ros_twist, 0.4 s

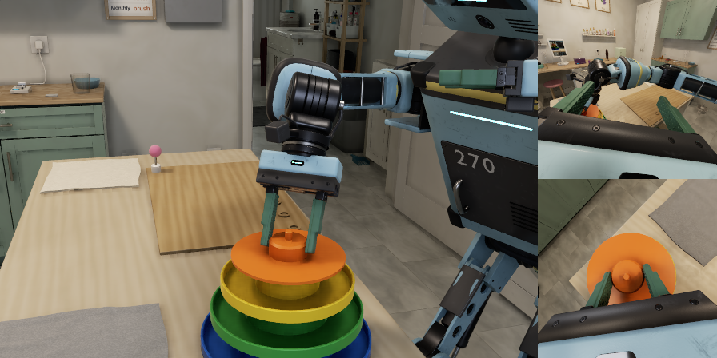R 677 31 161, 41 29 -86, 58 -82 0, 53. L 412 74 369, 53 -85 -7, -84 -51 -19, 110. Base. Camera 1109 558 493, -57 -75 -33, -80 60 2

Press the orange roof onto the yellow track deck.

right_twist: {linear: {x: -0.002, y: -0.001, z: 0.010}, angular: {x: 0.00, y: 0.00, z: 0.00}}
right_gripper: {position: 0.080}
left_twist: {linear: {x: 0.000, y: 0.000, z: 0.000}, angular: {x: 0.00, y: 0.00, z: 0.00}}
left_gripper: {position: 0.110}
cmd_vel: {linear: {x: 0.000, y: 0.000}, angular: {z: 0.000}}
